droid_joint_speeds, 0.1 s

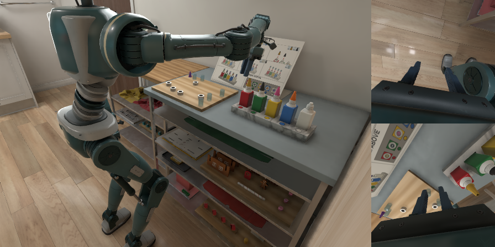R joints 91 43 -83 62 -85 103 54, 549 -327 1005, -14 9 -99, -56 -83 0, 28. L joints 27 40 -117 74 -162 28 -86, 144 290 462, -1 0 -100, -1 -100 0, 61. Torso joints 394. Base. Camera -311 -790 1309, 61 59 -53, 70 -71 1

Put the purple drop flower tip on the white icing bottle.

[-0.09, -0.48, 0.05, -0.21, 0.12, -0.13, 0.98, 0.75, 0.00, 0.00, 0.00, -0.01, 0.01, -0.01, 0.00, 0.44, 0.000, 0.000, 0.000, 0.00]
